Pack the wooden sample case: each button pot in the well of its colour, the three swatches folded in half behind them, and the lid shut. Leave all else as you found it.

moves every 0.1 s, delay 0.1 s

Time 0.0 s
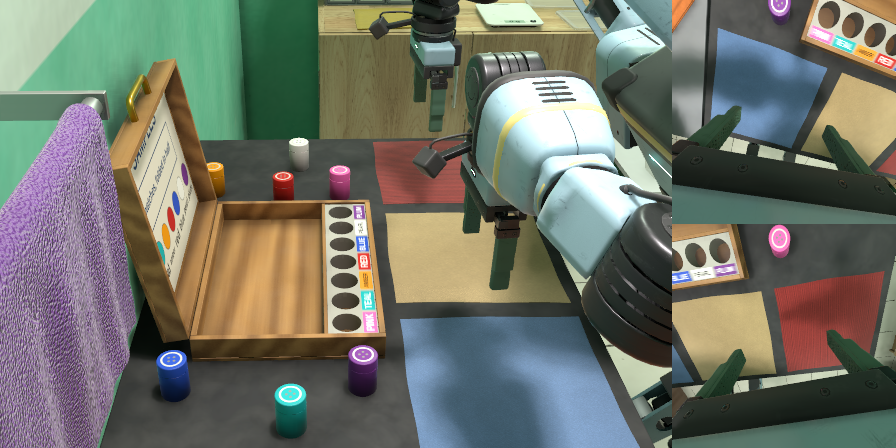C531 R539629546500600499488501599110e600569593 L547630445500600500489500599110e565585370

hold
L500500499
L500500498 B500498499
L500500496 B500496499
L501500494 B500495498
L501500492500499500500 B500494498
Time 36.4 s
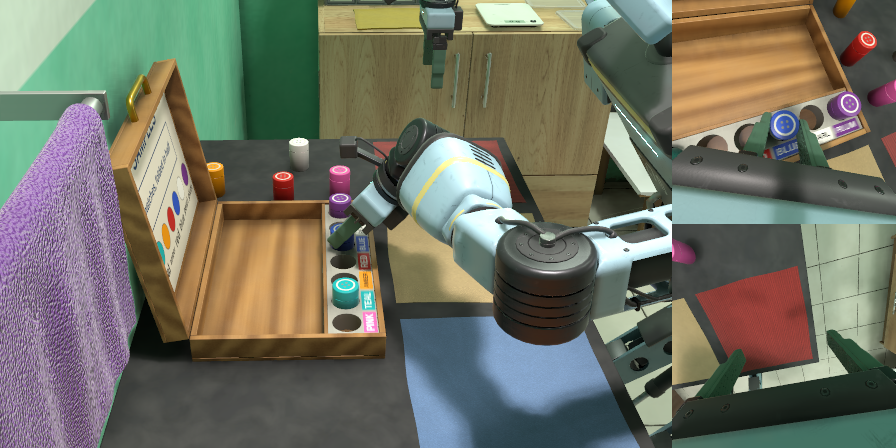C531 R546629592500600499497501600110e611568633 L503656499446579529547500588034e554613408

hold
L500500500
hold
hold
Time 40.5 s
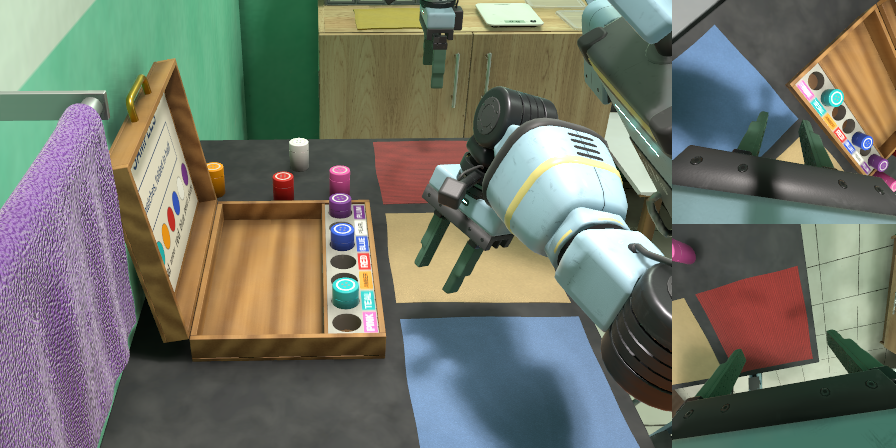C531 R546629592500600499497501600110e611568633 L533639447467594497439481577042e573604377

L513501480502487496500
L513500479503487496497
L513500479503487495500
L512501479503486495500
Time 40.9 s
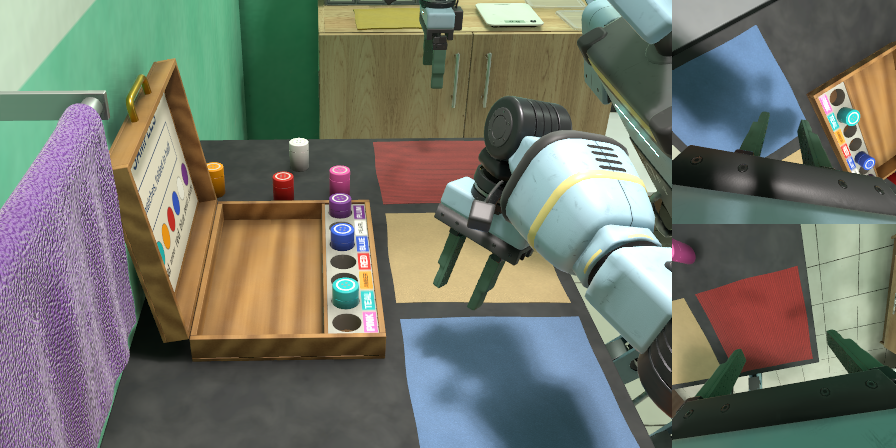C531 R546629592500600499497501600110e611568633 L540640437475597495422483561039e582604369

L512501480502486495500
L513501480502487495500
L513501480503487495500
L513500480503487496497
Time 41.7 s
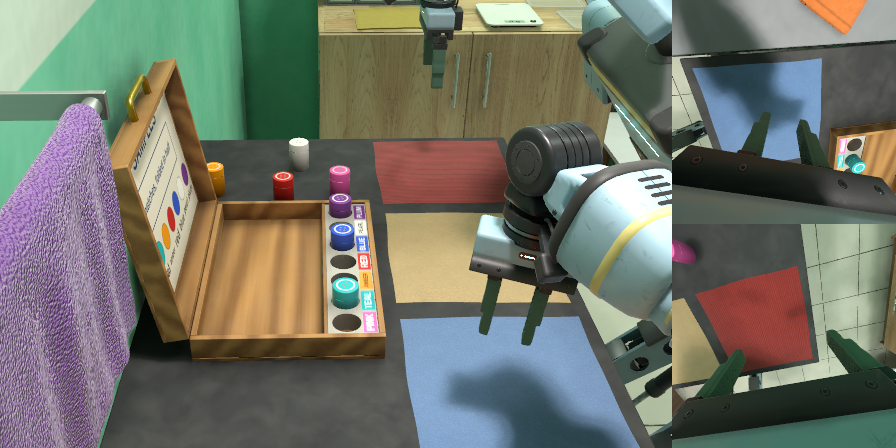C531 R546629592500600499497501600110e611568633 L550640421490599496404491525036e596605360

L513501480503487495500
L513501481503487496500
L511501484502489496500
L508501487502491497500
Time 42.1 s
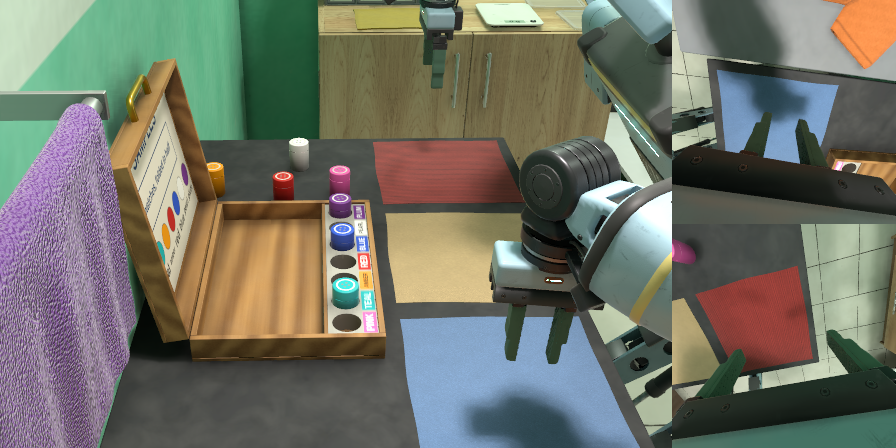C531 R546629592500600499497501600110e611568633 L555641412497600499400497506033e606605356

L505501491501493498500
L504500494500496498500
L502500497500498499500
hold
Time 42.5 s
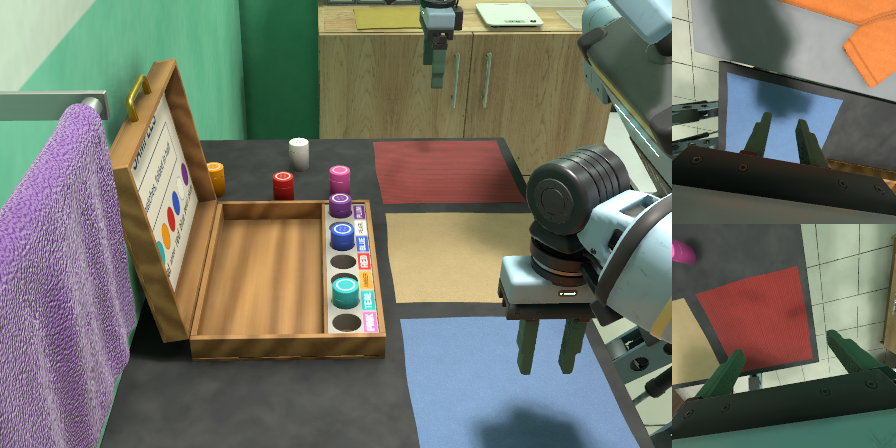C531 R546629592500600499497501600110e611568633 L558641408500600500400500497033e611606355

hold
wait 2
R500500502
R500500504500501501500
R501501506499503501500
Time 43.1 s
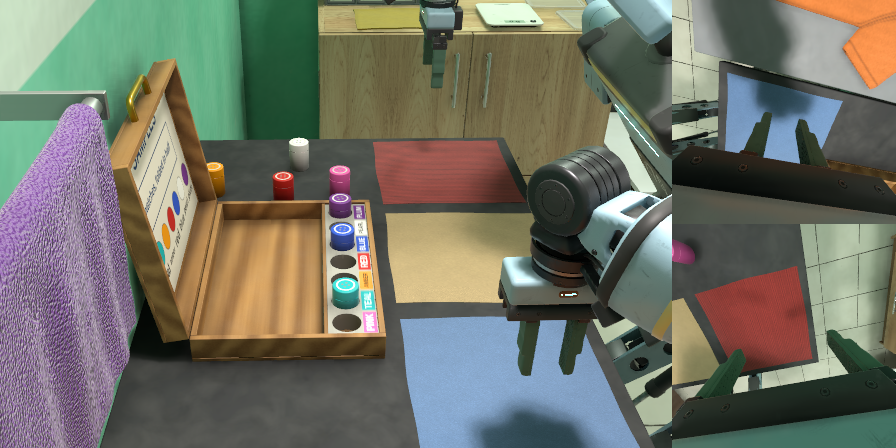C531 R546629592500600499497501600110e611568633 L558641408500600500400500497033e611606355

R501502509499504502500
R501503511499504502500e509507505
R501503513499505502500e510507505
R501504514499506503500e511512507
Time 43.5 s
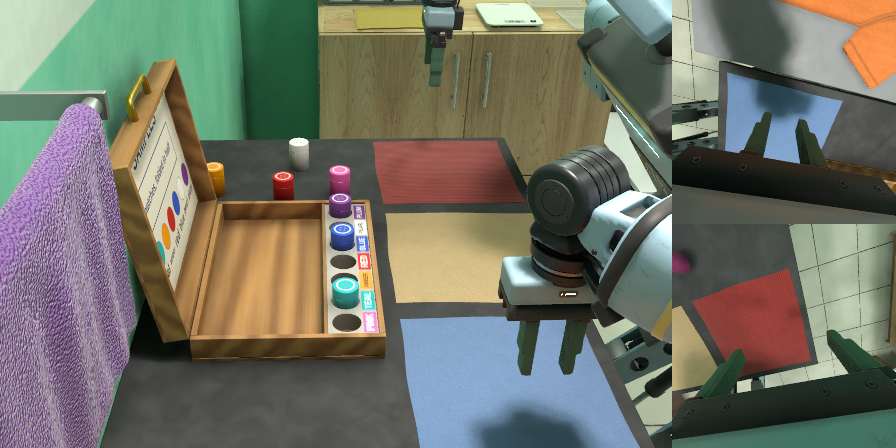C531 R546630596497600498503502600110e614571635 L558641408500600500400500497033e611606355

R501506515499506503500e512516509
R501508514498506503500e512518509
R501509513497507503500e511520509
R500511512497507503500e510523509
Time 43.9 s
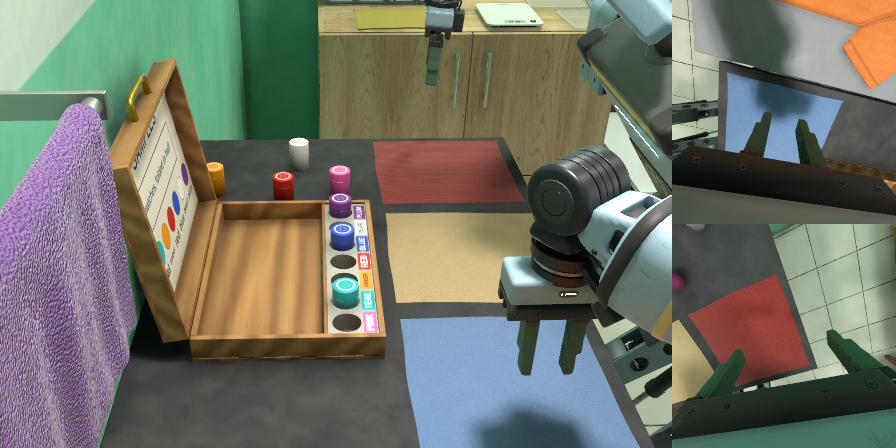C531 R547633602492600495512506599110e619578639 L558641408500600500400500497033e611606355

R499514510497506503500e508524508
R498515507497505503500e507527508
R496515503497505503500e503529507
R493517499496504503500e500531506
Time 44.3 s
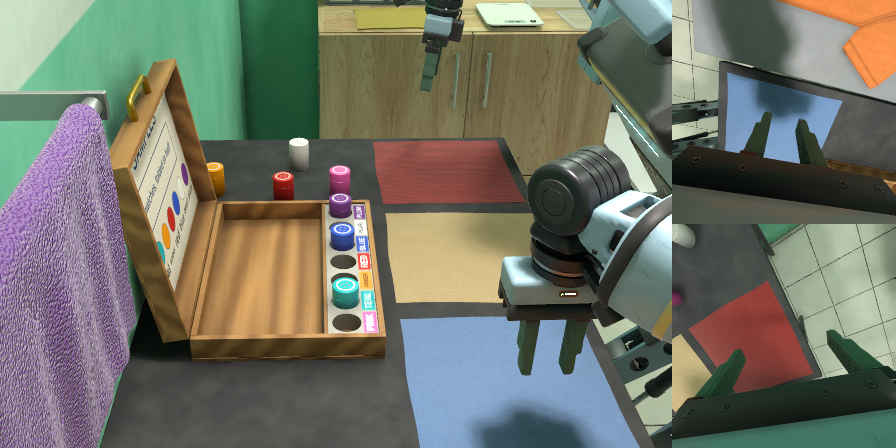C531 R546638606487599491521512597110e623589642 L558641408500600500400500497033e611606355

R491518495496503503500e495531504
R489517490497502504500e491531503
R486516485497500504500e488531500
R484514481497499504500e482529499
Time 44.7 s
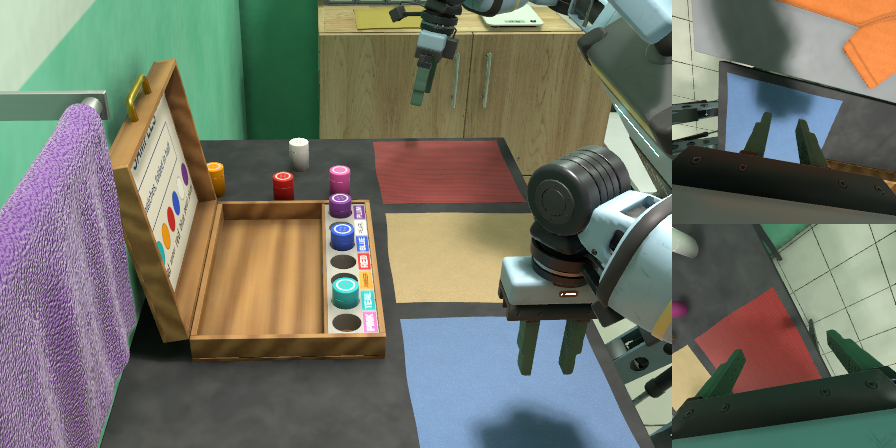C531 R542646603482597486523518596110e621602644 L558641408500600500400500497033e611606355

R483512478498498503500e479525497
R481509474499497504500e476522495
R480506470499497505500e472519492
R480504468500496505500e471514491
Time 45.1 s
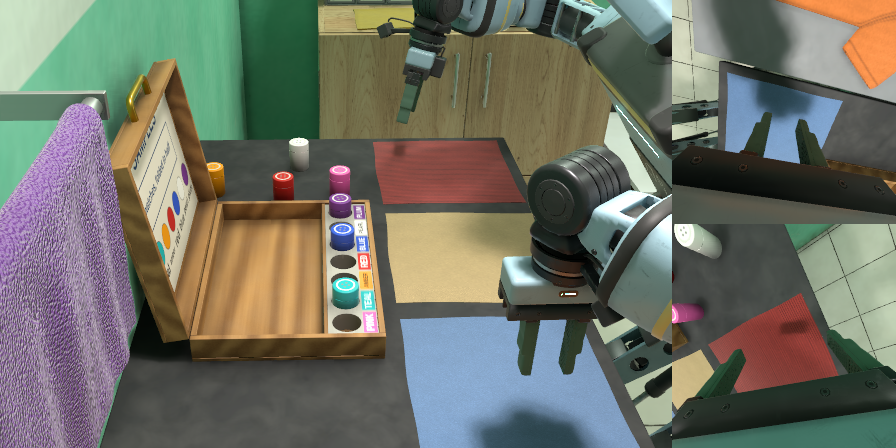C531 R534651592477596483519522596110e612614643 L558641408500600500400500497033e611606355

R480501467501495505500e470510490
R481498467502494506500e469507488
R482496467503494506500e470503488
R483494468504494506500e470499487
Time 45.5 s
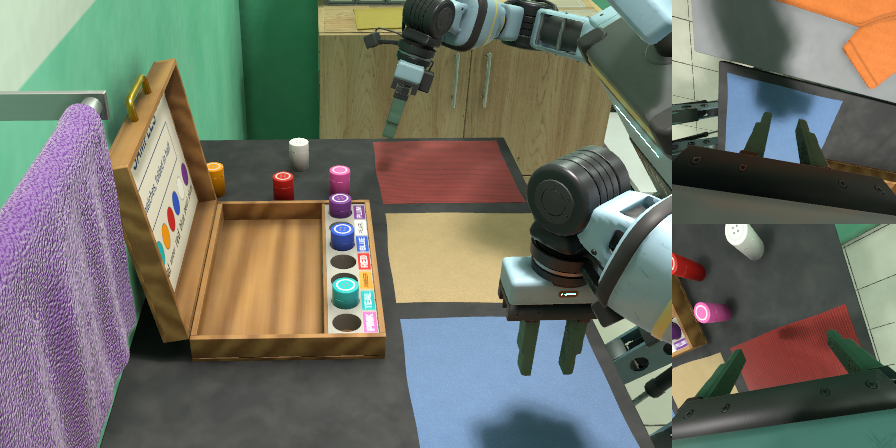C531 R525651578471594483509521597110e599619638 L558641408500600500400500497033e611606355

R485492469504494506500e472496486
R486491470505494507500e473493486
R487490473505495507500e475491486
R489490475505496506500e477490486
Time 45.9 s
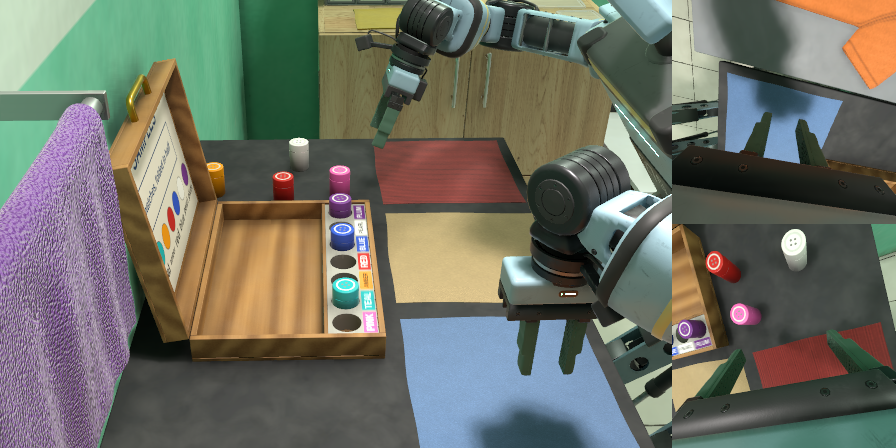C531 R519647564463592486499514599110e586617632 L558641408500600500400500497033e611606355

R491489477505496506500e480488487
R492491480505496506500e484489490
R493492484504496505500e487490491
R495492486504497505500e489491492
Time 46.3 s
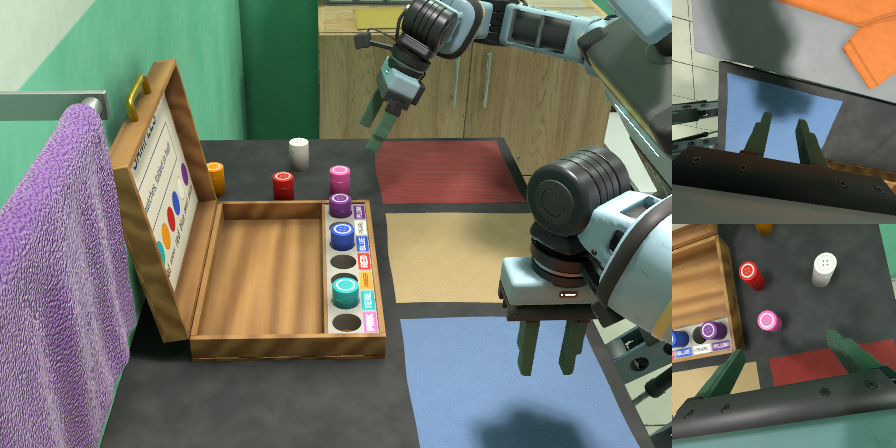C531 R515643555456589491492506599110e577613626 L558641408500600500400500497033e611606355

R496492489504498504500e490491492
R497494491503498503500e492493493
R497496494502498502500e496494497
R498498496
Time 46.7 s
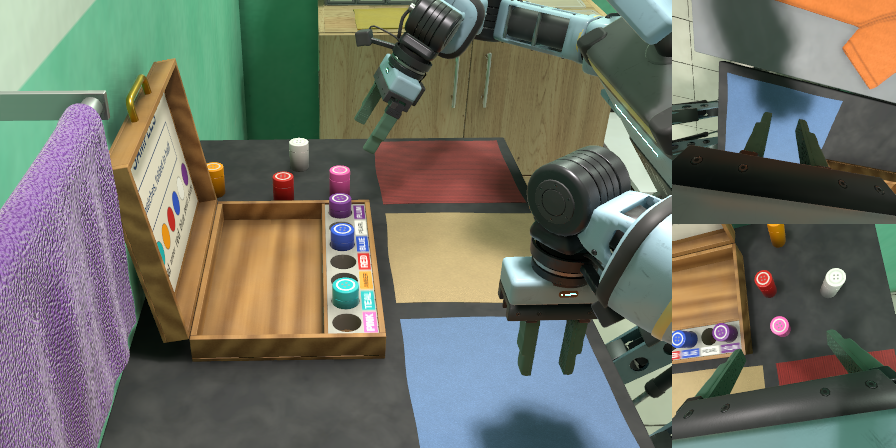C531 R513640550451587494488501599110e572609623 L558641408500600500400500497033e611606355

R499499498500500501500
hold
hold
R500502500
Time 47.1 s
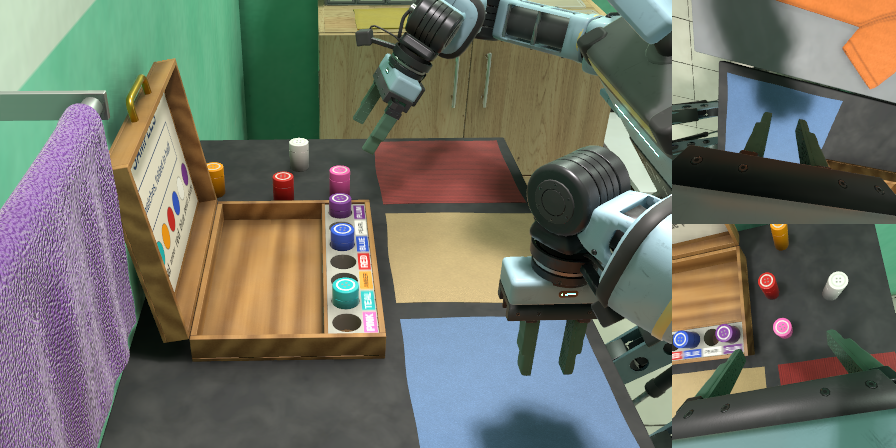C531 R513640550450586494488500599110e572608622 L558641408500600500400500497033e611606355

R498504500500500500494
R496507500
R495509499500500500494
R493512498
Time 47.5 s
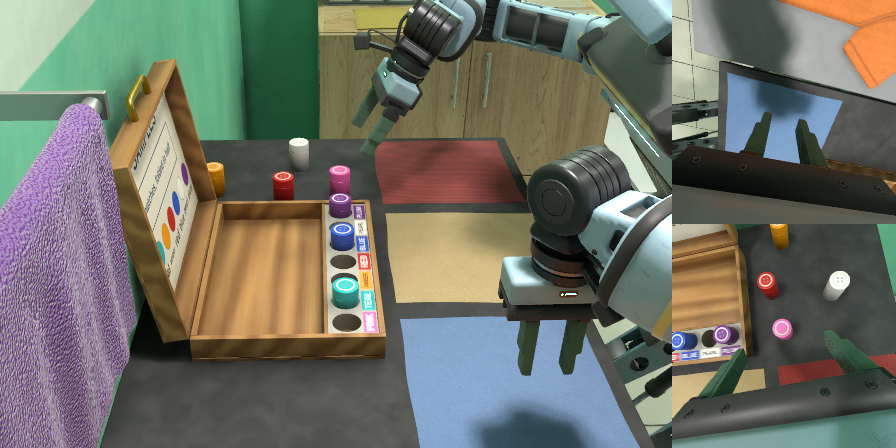C531 R512642549450586494488500599098e571609622 L558641408500600500400500497033e611606355

R492514498500500500494
R492515499
R492516499500500500494
R491515498
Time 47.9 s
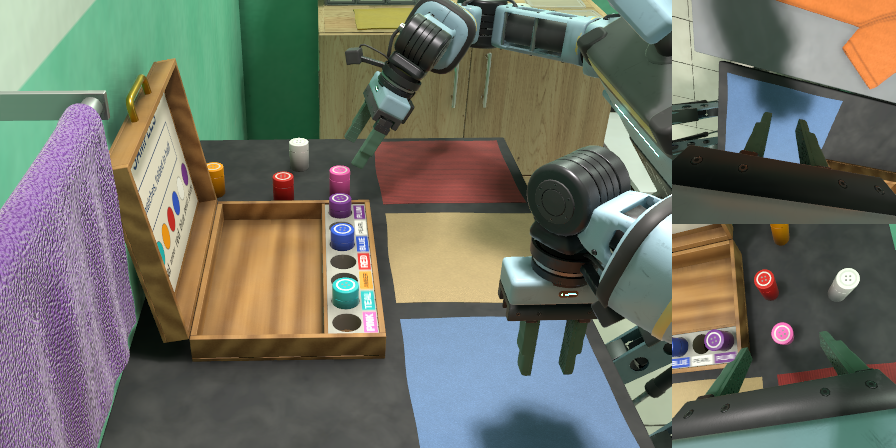C531 R509648549450587494488500599086e570612621 L558641408500600500400500497033e611606355

R491515498500500500494
R491515498
R492515498500500500494
R493513499e498502498
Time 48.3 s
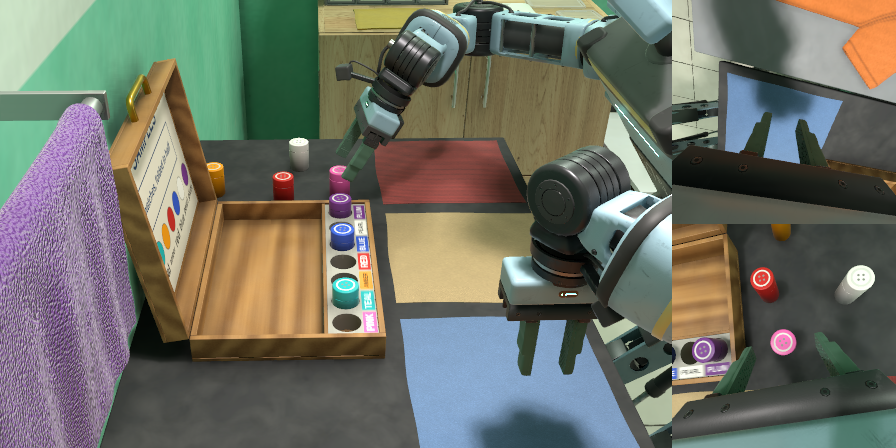C531 R505655548450587494488500599074e569615619 L558641408500600500400500497033e611606355

R494510499500500500494
R496506499
R498505499500500500494
R499502500
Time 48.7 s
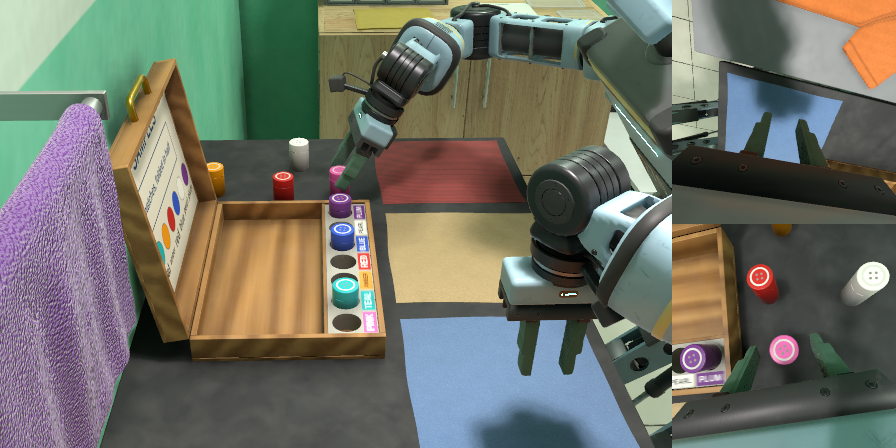C531 R502659547451587494488500599062e568616618 L558641408500600500400500497033e611606355

hold
R500499500500500500494
R500500500
R500500500500500500494
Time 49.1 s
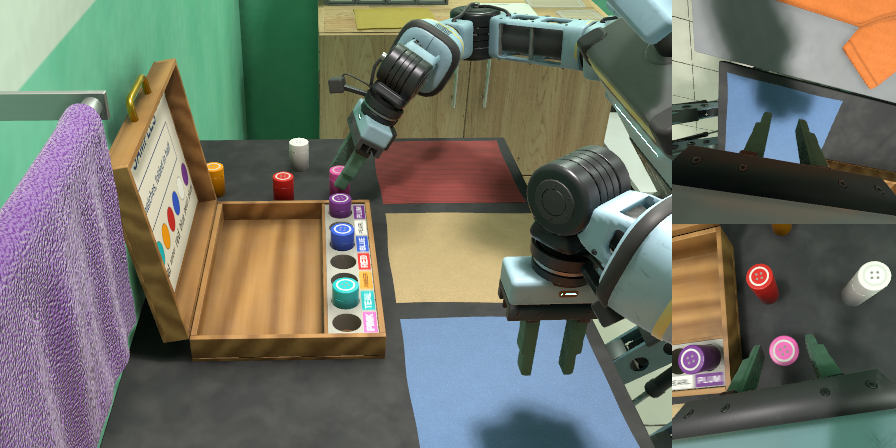C531 R502659547451587494488500599056e568616618 L558641408500600500400500497033e611606355

hold
R500500500500500500494
hold
R500500500500500500494
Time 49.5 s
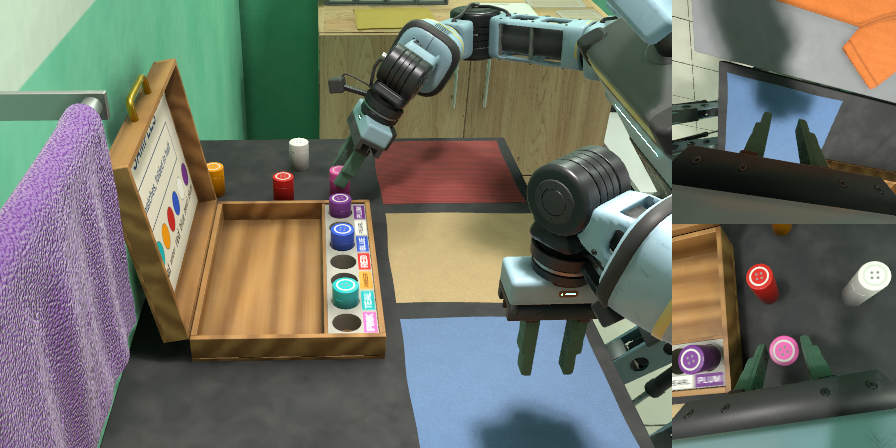C531 R502659547451587494488500599044e568616618 L558641408500600500400500497033e611606355

hold
R500500500500500500494
hold
R500500500500500500494
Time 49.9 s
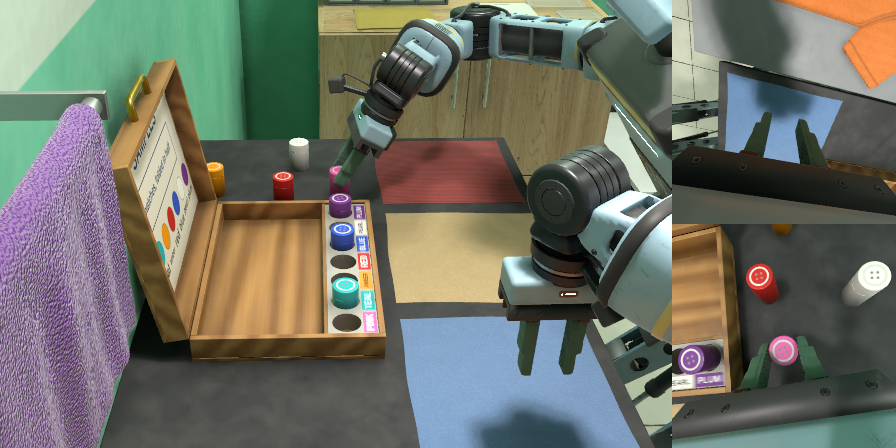C531 R502659547451587494488500599035e568616618 L558641408500600500400500497033e611606355

hold
R500500500500500500494
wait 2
R500495500
R500489500
R500481500
R500476498500499500500
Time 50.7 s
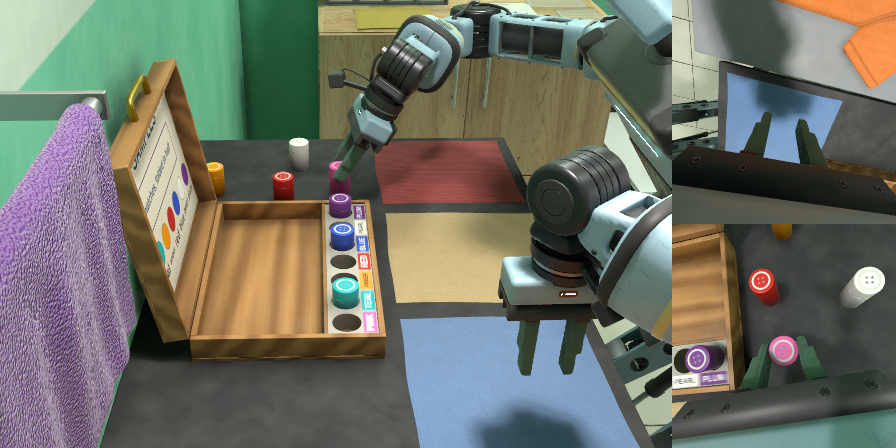C531 R502656547451587494488500599035e568615618 L557641408500600500400500497033e611606355

R500470493500497500500
R500466485500494500500
R500474475500490500500e489487488
R500485467500486500500e488491486
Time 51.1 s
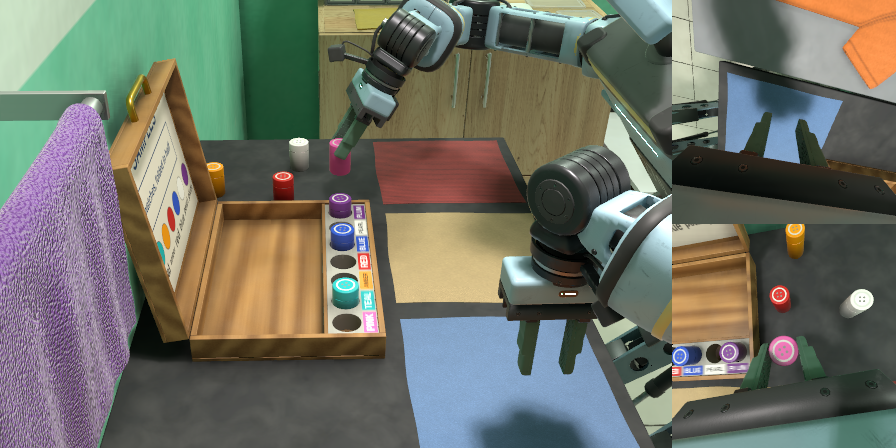C531 R502643543451587491481500598035e566611616 L558641408500600500400500497033e611606355

R500494462500484500500
R500498460500483500500
R501500456500482500500
R501500454500483500500
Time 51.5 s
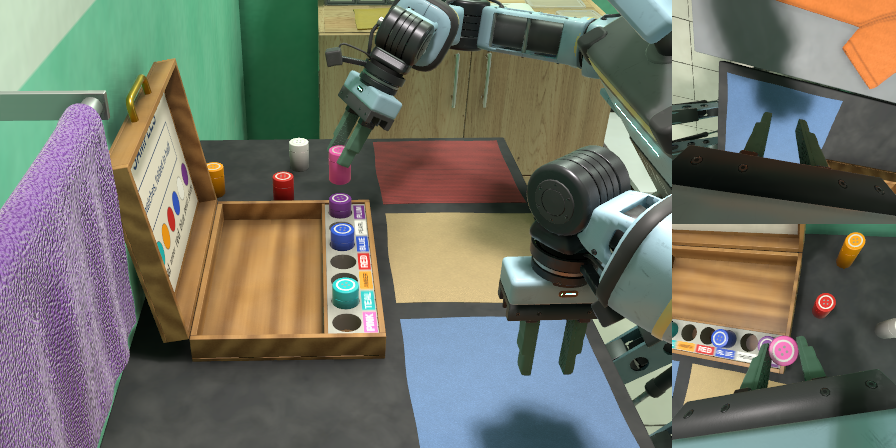C531 R503640526455587479458500591035e560609608 L557641408500600500400500497033e611605355

R501500452500482500500e484499472
R501500451500481500500e485498470
R501500450499482500500e485500466
R502500449499482500500e486501463
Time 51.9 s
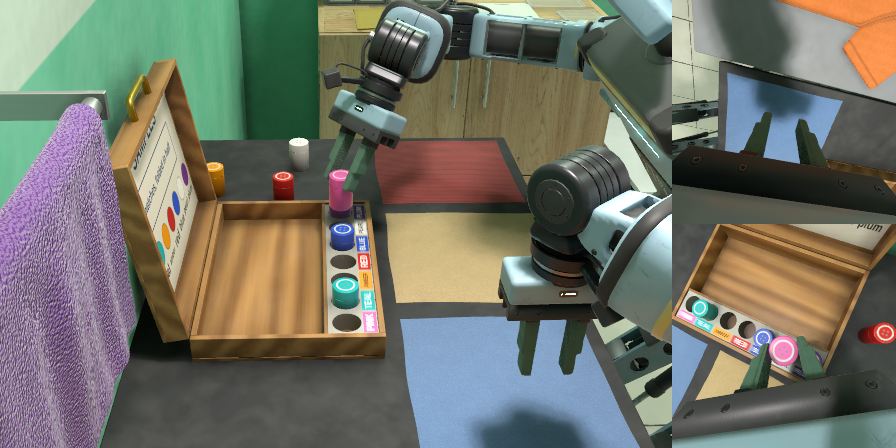C531 R503640505463587468435500576035e552609595 L557641408500600500400500497033e611606355

R502500449500482501500e488501463
R502499449500482501500e490499462
R502501452500483500500
R501500454499484500500
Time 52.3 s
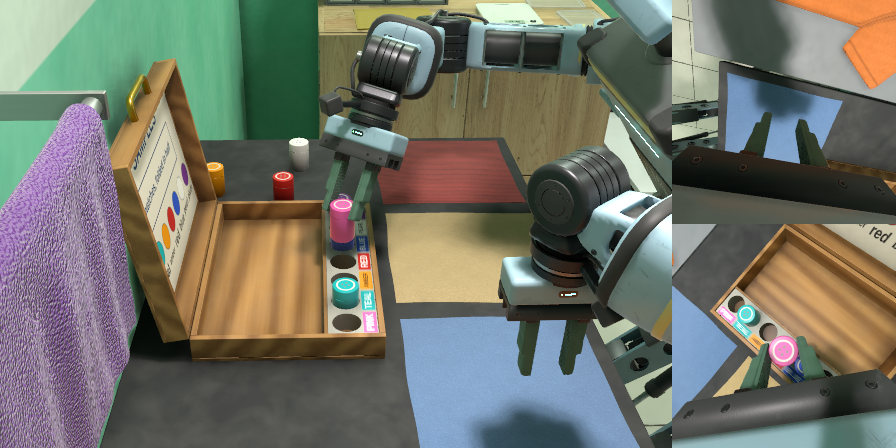C531 R504641483472587459417500555035e547609578 L558641408500600500400500497033e611606355

R501501456499486500500
R502500459500487500500
R502500462500488501500
R501500466500489501500
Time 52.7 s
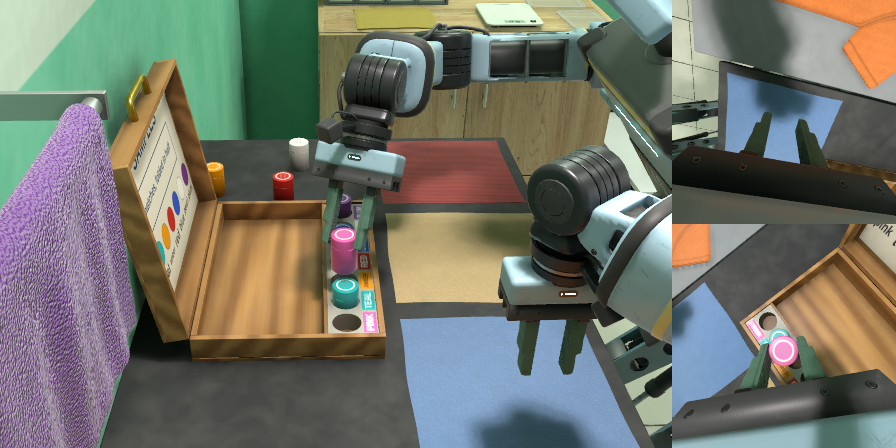C531 R505641464483587453407501536035e545609561 L557641408500600500400500497033e611606355

R501501471500491500500
R501502476500493500500
R500506483500496500500
R500511489500498500500e503502492
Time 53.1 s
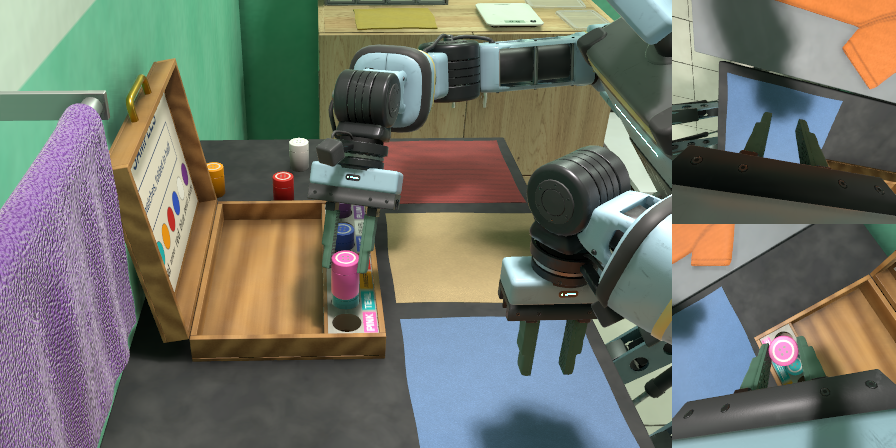C531 R506642452488587452403500524035e547609547 L558641408500600500400500497033e611606355

R500514494
R500512497
R501508498
hold
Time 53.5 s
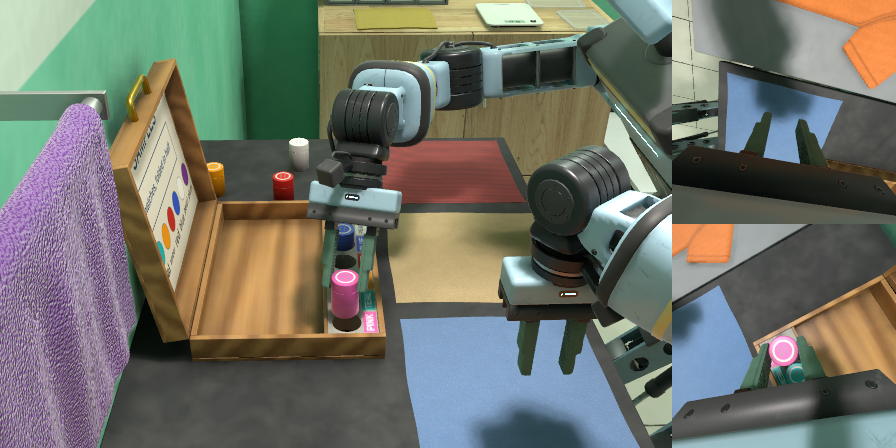C531 R506647449489587452403500523035e547611544 L557641408500600500400500497033e611606355

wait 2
R500500500
R500502498
R501503497
R501504498
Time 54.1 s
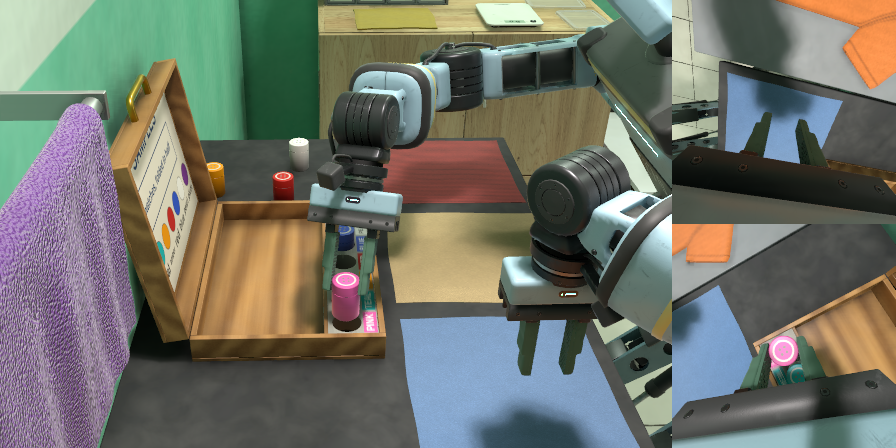C531 R506647449489587452403500523035e547611543 L558641408500600500400500497033e611606355

R500505499
R500506500
R500505500
R500505501
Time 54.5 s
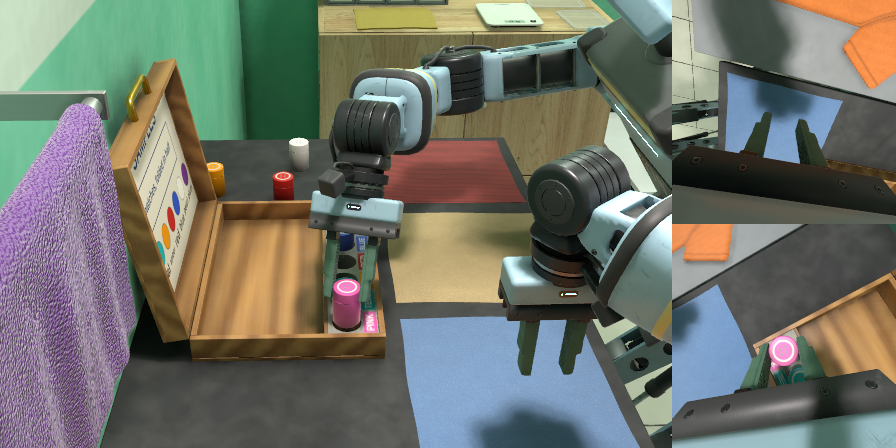C531 R506650448489587451403500523035e548613543 L558641408500600500400500497033e611606355

R500505500500499500500
R500506500
R500505500
R500505500
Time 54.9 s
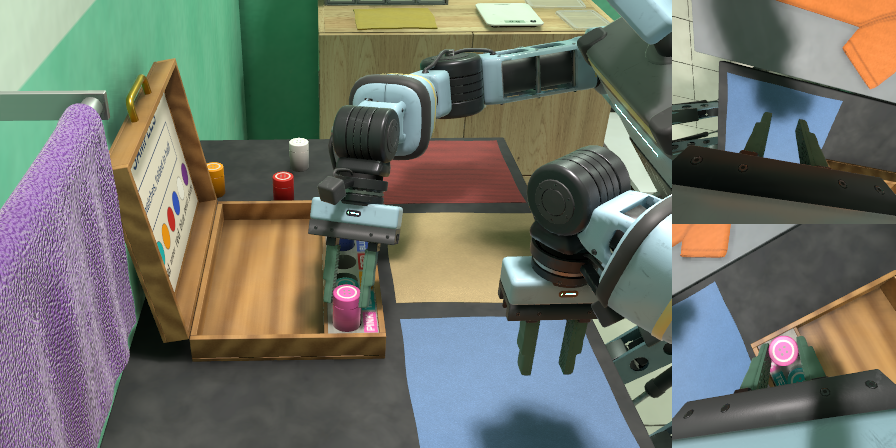C531 R506652448489587451402500522035e548614543 L558641408500600500400500497033e611606355

R500505500
R500505500
R500505500
R500505500
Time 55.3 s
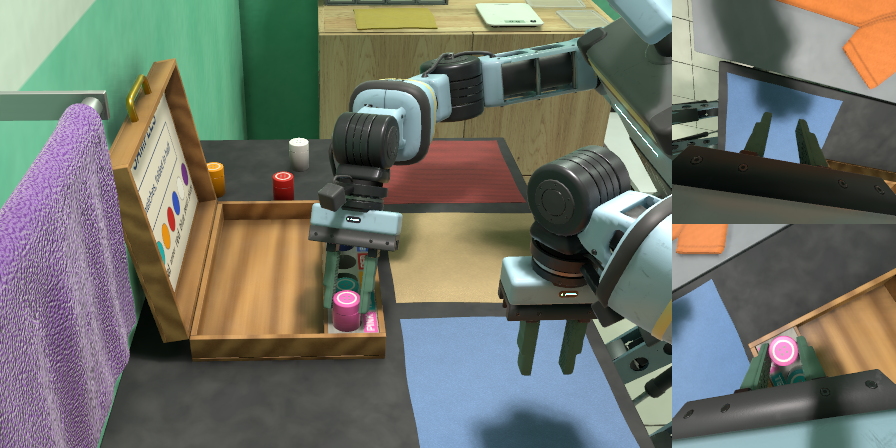C531 R506654448489587451402500522035e548615543 L558641408500600500400500497033e611606355

R500505500
R500505500
R500505501
R500505501
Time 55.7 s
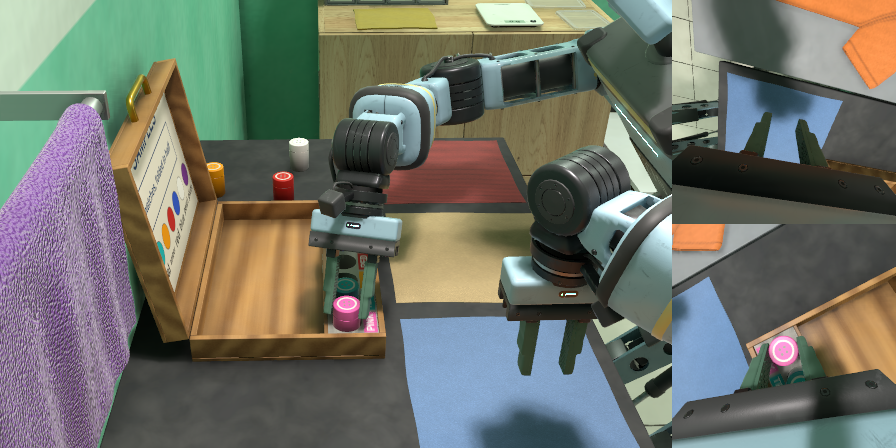C531 R506656448489587451402500522035e548617543 L558641408500600500400500497033e611606355

R500504500
R500500500500500500500
hold
hold
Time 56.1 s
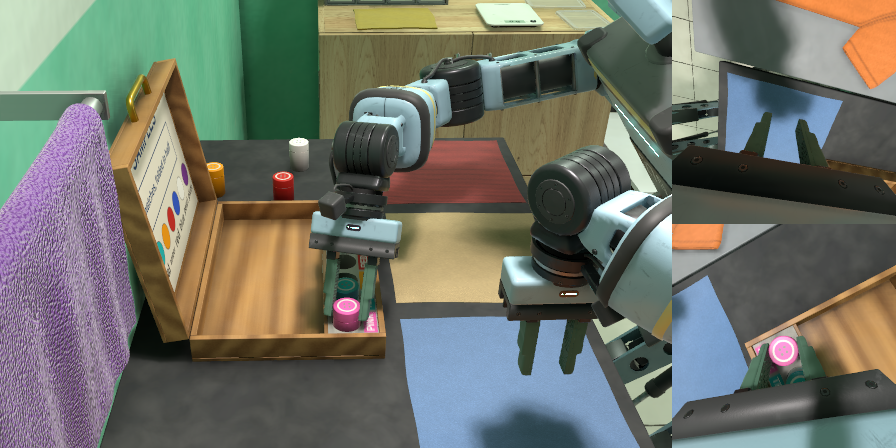C531 R506657448489586451402500522035e548617543 L558641408500600500400500497033e611606355

hold
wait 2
R500500500500500500514
hold
hold
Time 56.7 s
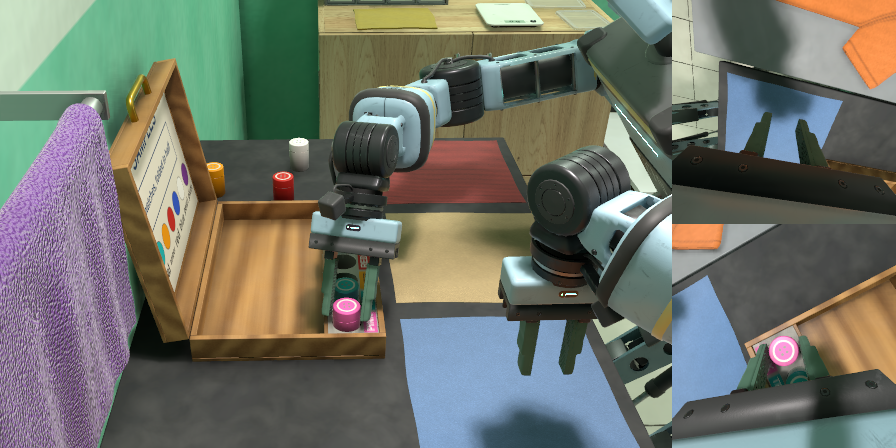C531 R506657448489586451402500522047e548617543 L558641408500600500400500497033e611606355

hold
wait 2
R500495500
R501488500
R501480501
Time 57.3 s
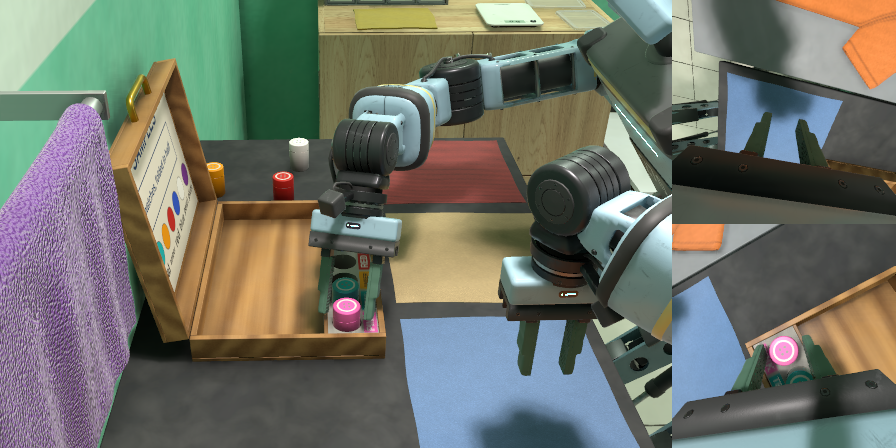C531 R506655448489586451403500522049e548617543 L557641408500600500400500497033e611606355

R501475504500500500503
R500479507500501500500
R498486511500503500504
R496492518500505500500
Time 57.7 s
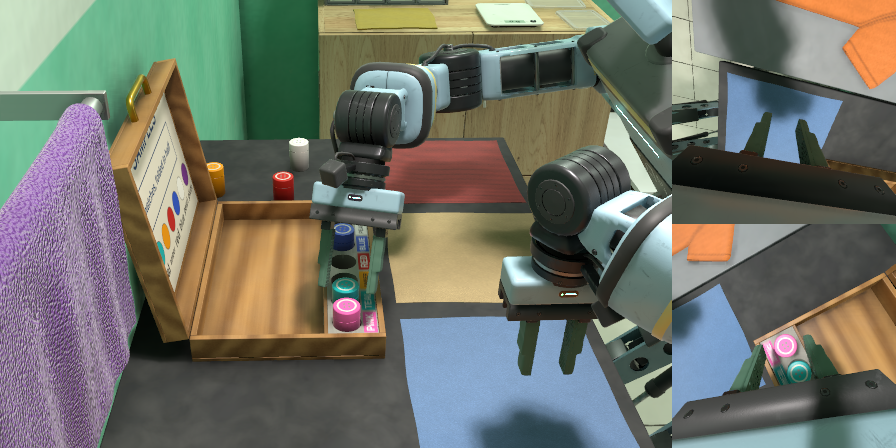C531 R506646450488586451403500523053e547612545 L558641408500600500400500497033e611606355

R494493526500508500500
R492495532500512500500e497496532
R490496536500514500504
R489497540500516500500
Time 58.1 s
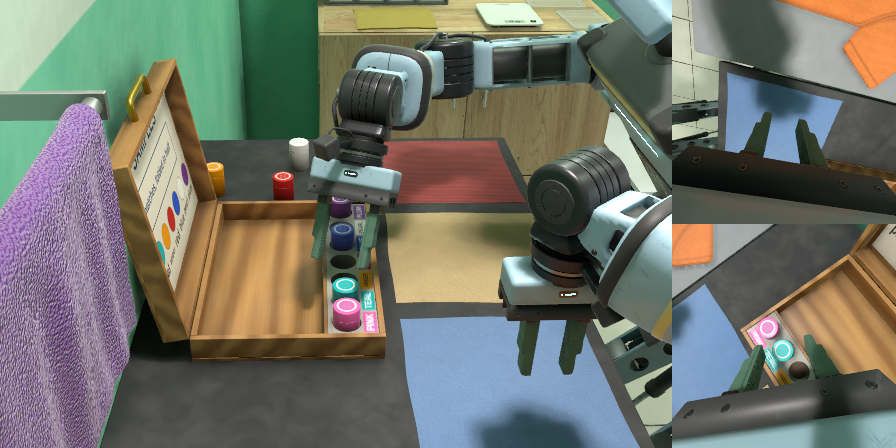C531 R503644462481586453407500537057e546611555 L558641408500600500400500497033e611606355

R489498544500517500500
R489498545500518500500
R488498545500518499503e504496533
R489499543500517499500e505495531
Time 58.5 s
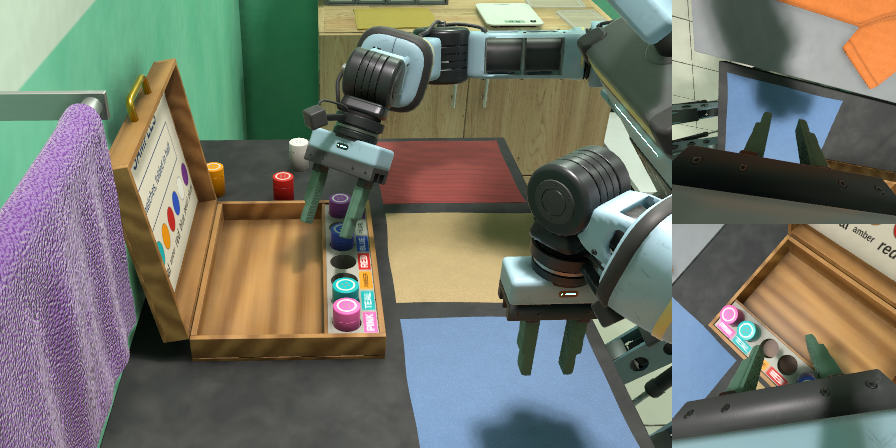C531 R498643481470586460420500560060e546611571 L558641408500600500400500497033e611606355

R490500542501516500500
R491501539501515500500
R491500537500515500500
R491502537500514500500
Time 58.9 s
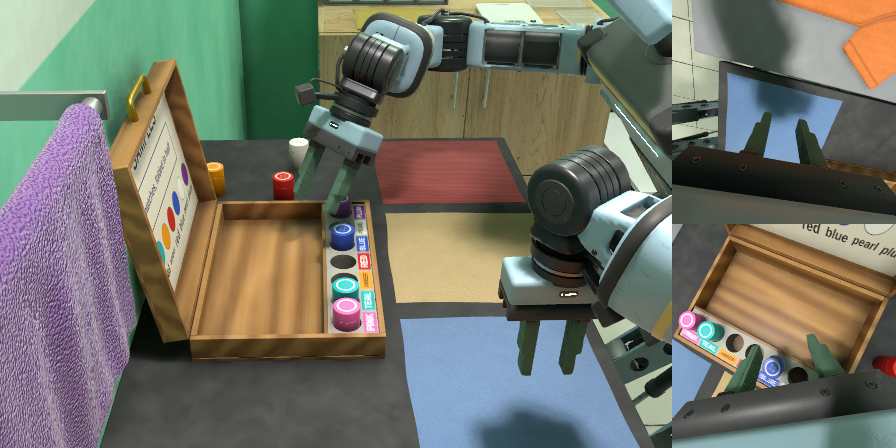C531 R494643499461587469437500578060e548610583 L558641408500600500400500497033e611606355

R491503537500514500500
R492504537500514500500e508499521
R491504537500514500500e509498521
R492505537500513500500
